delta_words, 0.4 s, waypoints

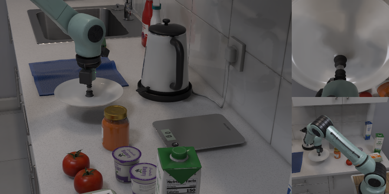R -148 608 1273, 0 100 0, 98 0 -18, 0. Camera 677, 1 43 90, 100 -3 0

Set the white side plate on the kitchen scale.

R right 25 up 82 near 10
